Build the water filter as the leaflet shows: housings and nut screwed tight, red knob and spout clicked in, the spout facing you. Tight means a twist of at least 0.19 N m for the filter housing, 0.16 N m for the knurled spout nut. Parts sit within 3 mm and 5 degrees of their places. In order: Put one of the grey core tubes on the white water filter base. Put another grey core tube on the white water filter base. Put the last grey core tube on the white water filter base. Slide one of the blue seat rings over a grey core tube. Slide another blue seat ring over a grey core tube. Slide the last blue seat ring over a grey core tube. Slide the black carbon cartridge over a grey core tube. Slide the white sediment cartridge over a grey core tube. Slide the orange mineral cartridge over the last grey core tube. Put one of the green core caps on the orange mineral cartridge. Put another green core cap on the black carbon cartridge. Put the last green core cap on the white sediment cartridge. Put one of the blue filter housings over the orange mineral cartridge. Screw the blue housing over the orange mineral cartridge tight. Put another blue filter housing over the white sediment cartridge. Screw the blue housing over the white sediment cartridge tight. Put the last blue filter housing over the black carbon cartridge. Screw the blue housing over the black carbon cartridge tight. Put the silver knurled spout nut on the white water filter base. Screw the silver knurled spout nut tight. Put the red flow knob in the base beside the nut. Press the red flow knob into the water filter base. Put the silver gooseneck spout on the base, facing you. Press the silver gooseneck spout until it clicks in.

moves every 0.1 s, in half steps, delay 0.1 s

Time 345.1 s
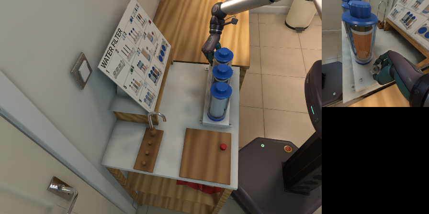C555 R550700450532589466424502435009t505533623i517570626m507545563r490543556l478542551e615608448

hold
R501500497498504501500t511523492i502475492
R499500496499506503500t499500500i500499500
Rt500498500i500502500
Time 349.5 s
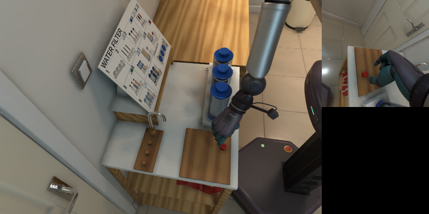C555 R543695344500600499427499431024t515519624i515574626m507543574r490540566l478539560e577568410

R500518500
R503506501
hold
hold
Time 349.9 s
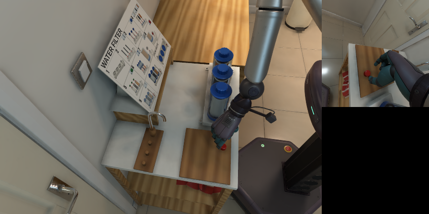C555 R543699344499600499427499431024t515519624i515574626m507543574r490540566l478539560e574573411

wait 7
R503500501
hold
hold
R503510501500498500500
R505520503502498499500i500498500
R507532502t500505499i500494499r500500499l501500499
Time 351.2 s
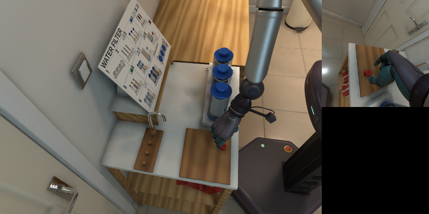C555 R543700344500600499427499431024t515519624i515574626m507543574r490540566l478539560e574573411

R506538500t500504500i500497500r499500500l501500500
R504542501t501506499i501494499l500500499
R503540501t500502500i500496500r500500501l500500501
R503528501t500503500i500496500l500500501
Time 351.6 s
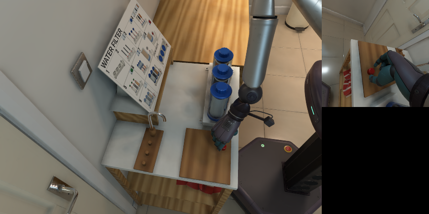C555 R544707344500600500428500431017t515524624i516568625m507543574r490540566l479539559e570579411

Ri500497501l501500500
Rt500503500i500496500
R502500499500498500500t500503501i500495500
R502500499500500500500t500503501i500494500
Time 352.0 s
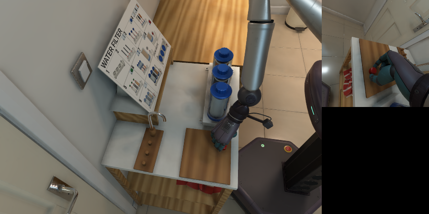C555 R544710345500600500428500431012t515527624i516564626m507543574r490540566l479539560e568583412

Rt499500500i500498500
Rt500508497i501492497m500500499r500500498l500500499
Rt501515495i502486494m500500497r500500497l500500497
Rt502520494i503482493
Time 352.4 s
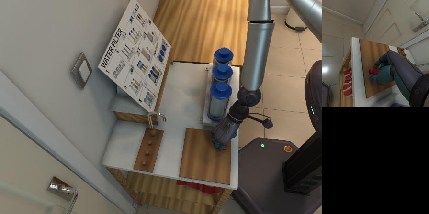C555 R544710344500600500428500431010t515527624i515562625m507544573r490540565l479539559e568583412

Rm500500497r500500497l501500497
Rt502519494m500500497r500500497l501501497
R502494499m500500497
R502474499i503482494m500500497r500500497l500500498
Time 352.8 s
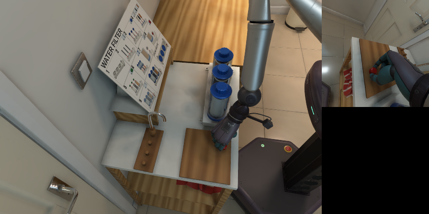C555 R544710344500600500428500431009t515529624i515561625m507544569r490540562l479540555e568583412

R503448501m500500497r500500497l500500498
R503414501e549416490
R503390501i503481493m500500497r500501497l500501498
R503372501
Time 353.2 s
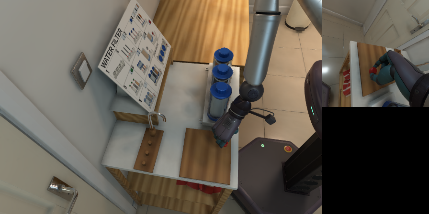C555 R544700345500600500428500431008t515530624i515562625m507544566r491540559l479540553e572576411

R503364501
R503362503m500501498r499501499l500501499
R503364508
R508368523
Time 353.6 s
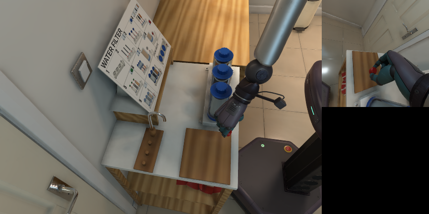C555 R544677345500600500428500431009t515530624i515562625m507544564r490541557l479541551e589555406

R511376540r500502499
R516392568500502500500
R520410592
R521436613498504501500
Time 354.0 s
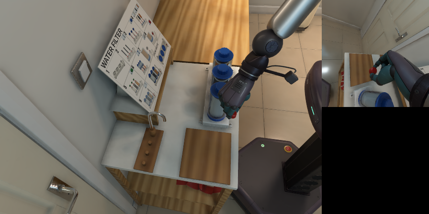C555 R546657352500600501427500431009t515530624i515562625m507545563r490543556l478541551e614543405

R523460627498506501500e610516539
R525480633
R526492635499504498500
R526498635499504498500
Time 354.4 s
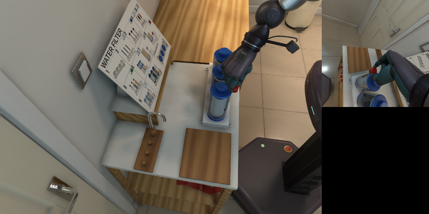C555 R550650373499600500426499433009t515530624i515562625m507545563r490543556l478541551e634544411

R526502635
R526502635500506500500
R528502634
R528502634502506499500
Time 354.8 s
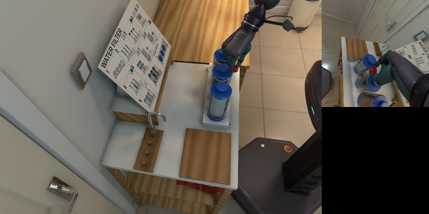C555 R554650396500600499424499435009t515530624i515562625m507545563r490543556l478541551e646550418

R528502634502504499500
R525502633502504499500
R525502633502504499500
R525508633502504499500
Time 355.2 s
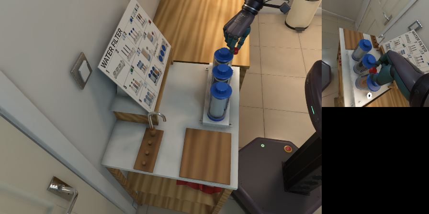C555 R558651420500600500422499437009t515530624i515562625m507545563r490543556l478541551e653557423

R524518629500506500500
R523542619
R521568602500504500500
R514598575
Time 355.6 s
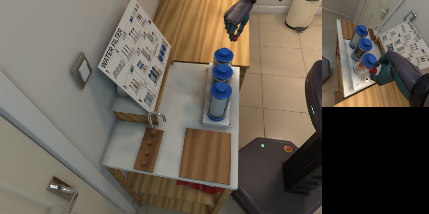C555 R562655442499600499420499439009t515530624i515562625m507545563r490543556l478541551e655564429

R509618547
R503630520
R502632506502500499500
R499628498
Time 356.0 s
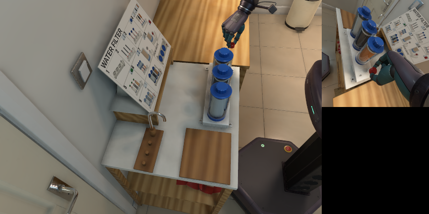C555 R563675450500600499420499440009t515530624i515562625m507545563r490543556l478541551e653577438

R501618496
R499594496
R501570496
R501540497
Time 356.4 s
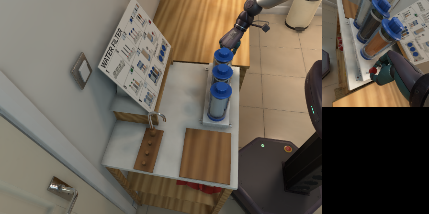C555 R563695450500600500420500440009t515530624i515562625m507545563r490543556l478541551e650590444

R501520497
hold
hold
hold
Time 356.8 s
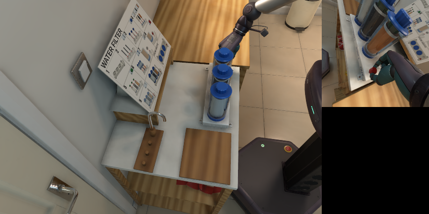C555 R563698450500600500420500440009t515530624i515562625m507545563r490543556l478541551e649593445

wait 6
R499498496
hold
hold
R501502497499500503500
R499506498498500507500
R499510498497500511500t501517495
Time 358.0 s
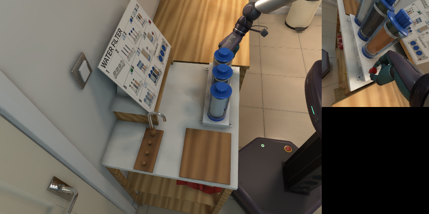C555 R563699450499600500420499440009t515530624i515562625m507545563r490543556l478541551e649593445

R499510498497500511500
R501508497
R499506498
R499506498
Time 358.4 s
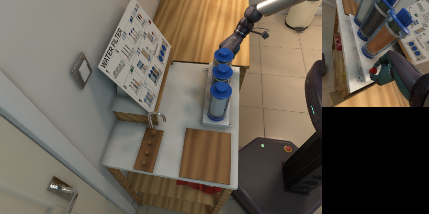C555 R563700450494600498420494440009t515529624i515561625m507545563r490543556l478541551e652598446

R499508498
R501510497
R501512497
R501512497
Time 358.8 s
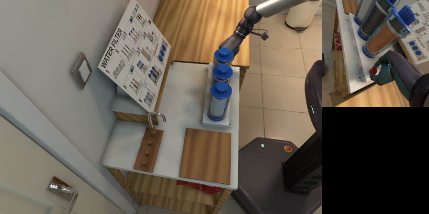C555 R563702450494600498420494440009t515529624i515561625m507545563r490543556l478541551e652599446

hold
hold
hold
Rt501514496i503485495
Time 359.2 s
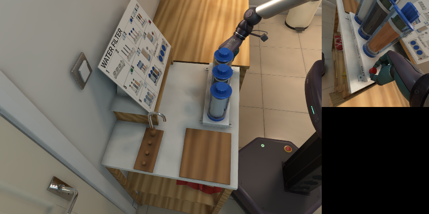C555 R563703450494600498420494440009t515529624i515561625m507545563r490543556l478541551e652600447

R499500498502502499500t500506499i501494499
Rt500499500i500501500
R501500497500500500500t500497500i499503500
R501498497t500495500i499505500
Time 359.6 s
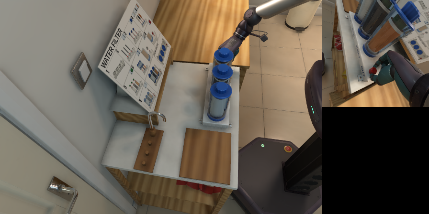C555 R563704450494600499420494441011t515528624i515563626m507545563r490543556l478541551e652600447

Ri500504500
Rt500499500i500504500m500500502r500499502l500499501
Rm500499506r500498504l500499503
R502490499i500502500m499498507r500497505l500499503
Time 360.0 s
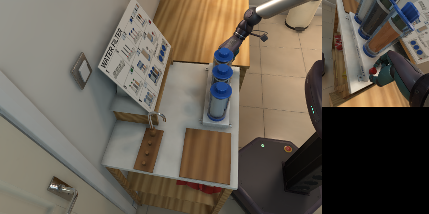C555 R563704450494600498420494440017t515524624i515568626m507545564r490542557l478541551e652600447

R502480499t500505501i500494500m499499509r500498509l501498508
R502474499i500494500r500499507l501499506
R501476497i500494500
Rt500505500i500496500
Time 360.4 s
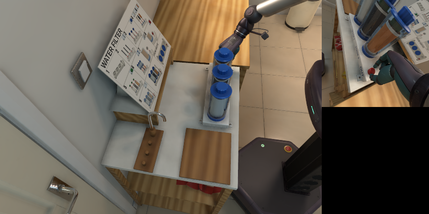C555 R563701450494600498420494440010t515528625i515564626m506543573r490540566l479539559e652599446

Rt500508498i501491498r500500499
R499496498t500502499i500498499r500501500
Rt500501500
hold
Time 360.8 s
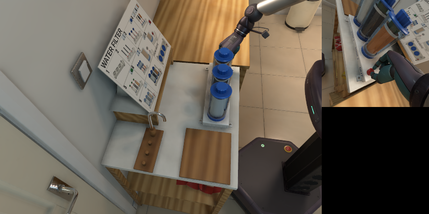C555 R563699450494600498420494440002t515534624i516558625m506544574r490540566l479539559e652597446

Ri500502501
Rr500499500
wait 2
R501506497
R501512497
R501516497
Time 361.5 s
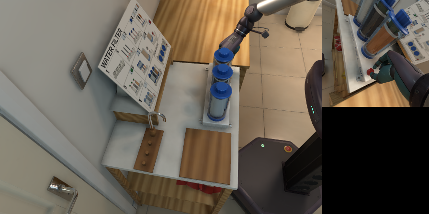C555 R563700450494600498420494440004t515533625i516561626m506544574r490540566l479539559e652597446

R501514497
R501512497
R501516497
R499518496
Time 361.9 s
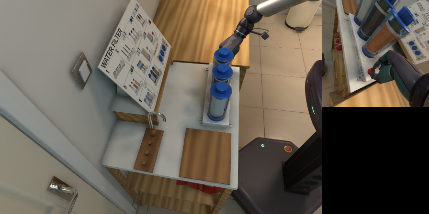C555 R563701450494600498420494440004t515533624i516561626m506544574r490540566l479539559e652599446

R499520496i499500500
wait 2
R499512496
R499504496t501494500i499507500
R499500496t501490500i499511500
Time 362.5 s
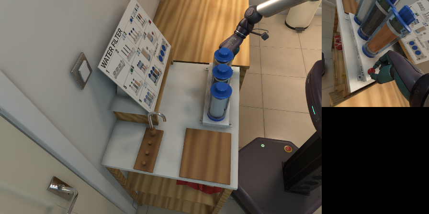C555 R563702450494600499420494440005t515532624i515561625m506544574r490540566l479539559e652599446

R499496498t501489500i499511499
R501494497t501491500i500505500
Rt500499500i501500500
R501502497i500498500
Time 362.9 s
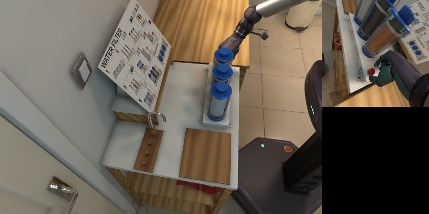C555 R563701450494600498420494440021t516522624i515571625m506544574r490540566l479539559e652599446

R499510498t499507500i500496500
R499514498i499496500
R501512497i500496500
R501508497t500504500i500495500
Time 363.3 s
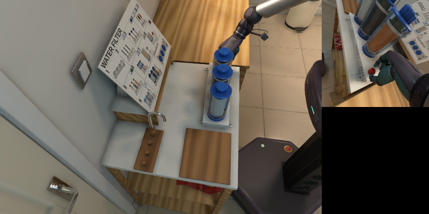C555 R563703450494600498420494440015t515526624i515568625m506543574r490540566l479539559e652600446

Rt500499500i500495500
Ri500495500
Rt500501500i500499500
Rt501509498i501493498m500500499r500501499l500500499
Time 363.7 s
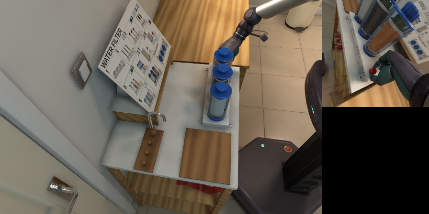C555 R563704450494600498420494440012t515527624i515564626m506543574r490540566l479539559e652600447

Rt501516496i502486495m500500497r500500497l500500497
Rt502521494i503481493
Rt502519494m500500497r500500497
Rt502519494i503481493m500500497r500500497l501501498
Rm500500497r500500497l501501498
R501494497m500500497r500500497l501501498
Rm500500497r500500497l500500498
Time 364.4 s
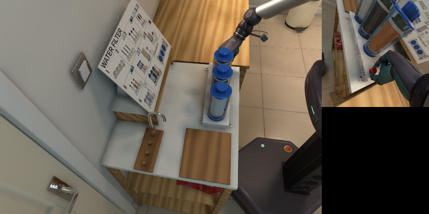C555 R563704450494600498420494440008t515530624i515562625m506544569r490540561l479540555e652600447

R501492497
Rm500500497r500501497l500500498
hold
Rm500500497l500501498
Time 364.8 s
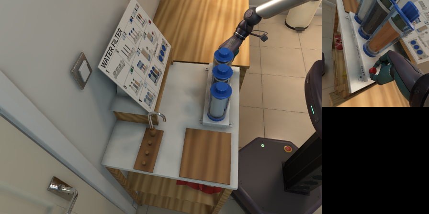C555 R563704450494600498420494440009t515529624i515562625m506544566r491540558l479540553e652600447

hold
R501498497m500501498r499501499
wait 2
Rr500502499l500501500
Rt502517495i503484495r500501500
R501496497t501507498i501493498
R501494497500502500500t500499500i500501500r500499500l500499500
Rt500497500i500503500r500499500
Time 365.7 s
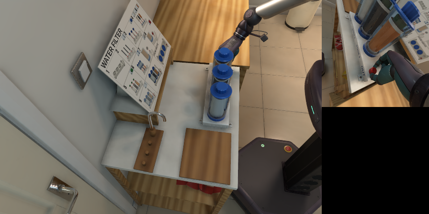C555 R563704450494600498420494440009t515529624i516562625m506545562r490543556l478542551e652600447

Rt500496500i500504500
Rt500492500i500509500m500499504r500500503l500500501
Rm500499506r500499504l501498505
Rt500496500m500500507r500501505
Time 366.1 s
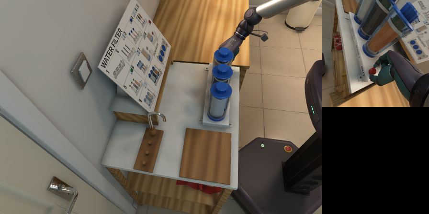C555 R563703450494600498420494441017t515524624i515567625m506545563r490541557l478541551e652600446

R499496498m500500506r500499505l500499503
R501480497m500500506r500499504l500500502
R501456497r500498503
R501422497r500500502l501500502
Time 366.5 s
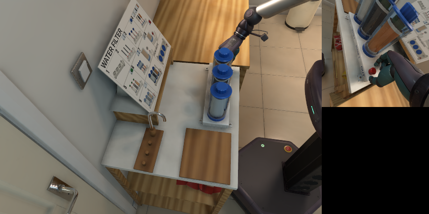C555 R563703450494600498420494441023t515520624i515573625m506544572r490541563l478539556e652599446

R501392497r500500502
R502374499l500500502
R501366497l500500502
R493366492
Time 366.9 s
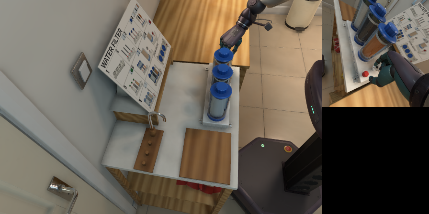C555 R563687450494600498420494441023t515520624i515573625m506544574r490540566l479539558e654588443

R480368484500500500500t500498500i499502500
R458384470500506500500
R439404457499512498500t500496500i500504500
R417434441499520498500
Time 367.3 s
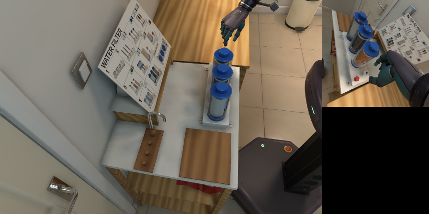C555 R560665448494600499419494442025t515519624i515575625m506544574r490540566l479539560e655574436

R401456432499526498500t500497500i500503500
R391476425499528498500t500496500i500503500
R388488421499528498500i500503500
R389494419500526500500t500496500i500504500
